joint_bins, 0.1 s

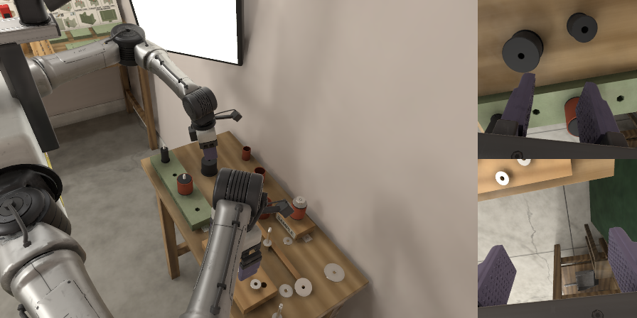R joints 98 84 -85 130 99 -99 47, 350 -390 249, 0 0 -100, 0 -100 0, 94. L joints 93 19 -100 101 83 -76 62, 510 8 142, 15 -6 -99, -35 -94 0, 44. Torso joints 275. Base. Camera 131 -699 842, 42 61 -67, 85 -53 6

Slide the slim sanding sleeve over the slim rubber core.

132 127 131 126 133 123 129 255 133 127 125 116 131 133 126 119 119 128 128 128
